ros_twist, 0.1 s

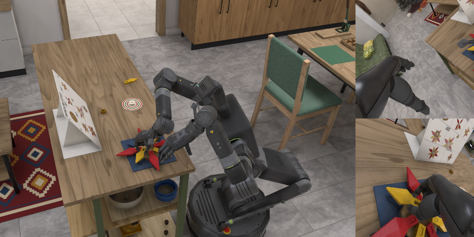R 551 36 834, 0 0 -100, 82 -57 0, 8, tips 16 32 124, 16 64 125, 7 45 63, -10 43 56, -22 42 51. L 459 327 1083, 0 0 -100, -100 0 0, 96, tips 15 12 123, 21 -106 124, 4 -106 125, -13 -107 122, -28 -104 102. Base. Camera 719 1315 2103, -20 -75 -63, -98 21 5

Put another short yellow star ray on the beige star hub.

right_twist: {linear: {x: -0.009, y: 0.006, z: -0.020}, angular: {x: 0.08, y: -0.03, z: -0.09}}
right_gripper: {position: 0.000}
right_thumb: {thumb_x: 0.000, thumb_y: 0.000, thumb_z: 0.000}
right_index: {index_x: 0.000, index_y: 0.000, index_z: 0.000}
right_middle: {middle_x: 0.000, middle_y: 0.000, middle_z: 0.000}
right_ring: {ring_x: 0.000, ring_y: 0.000, ring_z: 0.000}
right_little: {little_x: 0.000, little_y: 0.000, little_z: 0.000}
left_twist: {linear: {x: 0.000, y: 0.000, z: 0.000}, angular: {x: 0.00, y: 0.00, z: 0.00}}
left_gripper: {position: 0.096}
left_thumb: {thumb_x: 0.000, thumb_y: 0.000, thumb_z: 0.000}
left_index: {index_x: 0.000, index_y: 0.000, index_z: 0.000}
left_middle: {middle_x: 0.000, middle_y: 0.000, middle_z: 0.000}
left_ring: {ring_x: 0.000, ring_y: 0.000, ring_z: 0.000}
left_little: {little_x: 0.000, little_y: 0.000, little_z: 0.000}
cmd_vel: {linear: {x: 0.000, y: 0.000}, angular: {z: 0.00}}
